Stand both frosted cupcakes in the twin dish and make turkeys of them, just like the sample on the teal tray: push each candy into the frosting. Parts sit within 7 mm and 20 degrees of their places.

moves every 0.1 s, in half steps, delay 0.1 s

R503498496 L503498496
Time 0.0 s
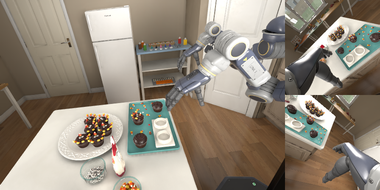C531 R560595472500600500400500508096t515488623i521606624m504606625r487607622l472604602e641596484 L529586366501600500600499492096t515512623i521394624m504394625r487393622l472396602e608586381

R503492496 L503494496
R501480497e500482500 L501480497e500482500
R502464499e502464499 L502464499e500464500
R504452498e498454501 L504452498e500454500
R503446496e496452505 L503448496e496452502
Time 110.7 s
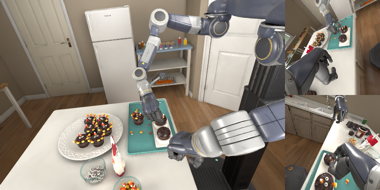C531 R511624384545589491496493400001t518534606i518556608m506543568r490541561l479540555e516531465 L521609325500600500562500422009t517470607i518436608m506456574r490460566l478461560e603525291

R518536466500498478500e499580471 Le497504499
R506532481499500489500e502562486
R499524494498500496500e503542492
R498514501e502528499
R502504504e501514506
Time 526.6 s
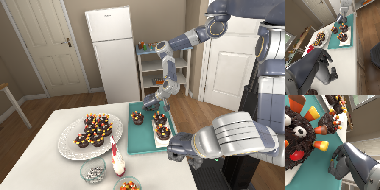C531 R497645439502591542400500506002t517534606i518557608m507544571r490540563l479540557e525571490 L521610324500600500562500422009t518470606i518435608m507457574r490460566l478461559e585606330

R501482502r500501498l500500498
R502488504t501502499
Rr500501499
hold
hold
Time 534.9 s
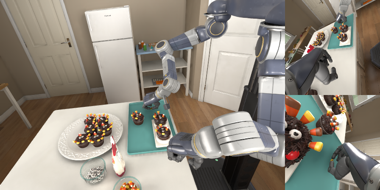C531 R497641439502591542400500506002t518534606i518557608m507544569r490541561l479540555e525569491 L521610324500600500562500422009t518470606i518435608m507457574r490460566l478461559e585606330

R507448478491494505500
R508438464486490507500e491476505
R512434444476488510500e491478496
R517438428471486513500e495490494
R518448418468484512500e495498487
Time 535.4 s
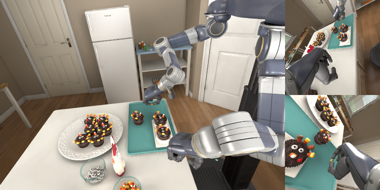C531 R499626426492596525400492497002t518534606i518557608m507544569r490541561l479540555e523565491 L521610324500600500562500422009t518470606i518435608m507457574r490460566l478461559e585606330

R518460414466484513500e496504484
R517474412463484515500e500514482
R519486411462484513500e503522480
R519500416463486511500e507530483
R517512425464488510500e511534487
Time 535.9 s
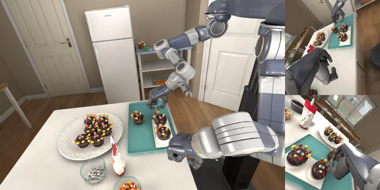C531 R503620400479597490403478488002t518534606i518557608m507544569r490541561l479540555e523569486 L521610324500600500562500422009t518470606i518435608m507457574r490460566l478461559e585606330

R516526449468490508500e517534498
R513532473476492506500
R508530498486496503500
R506522511
R504510512
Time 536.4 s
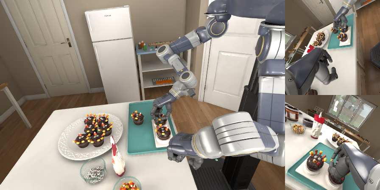C531 R506627393476593472405472487002t518534606i518557608m507544569r490541561l479540555e527576487 L521610324500600500562500422009t518470606i518435608m507457574r490460566l478461559e585606330

R503502505
hold
hold
hold
hold
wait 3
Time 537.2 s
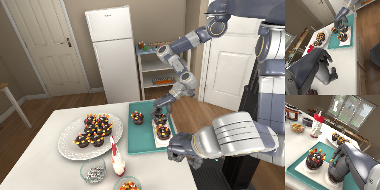C531 R506627393476593472405472487002t518534606i518557608m507544569r490541561l479540555e528576488 L521610324500600500562500422009t518470606i518435608m507457574r490460566l478461559e585606330

hold
Rt499502499
hold
hold
hold
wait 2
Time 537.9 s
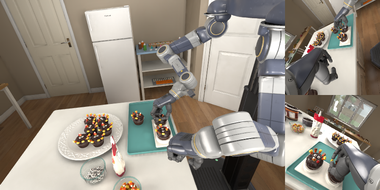C531 R506627393476593472405472487002t517534606i518557608m507544569r490541561l479540555e528576488 L521610324500600500562500422009t518470606i518435608m507457574r490460566l478461559e585606330

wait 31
Rt501503499
R500502504496500502500
R502506508493498504500
R503506510
R502504508
R502504508
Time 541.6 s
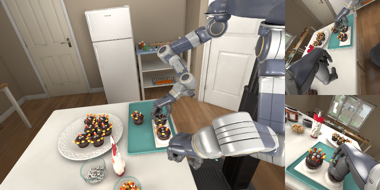C531 R506628394475592469405470487002t518534607i518557608m507544569r490541561l479540555e529577490 L521610324500600500562500422009t518470606i518435608m507457574r490460566l478461559e585606330

R503504505
R503504505
R501504506
R501504506
R503502505
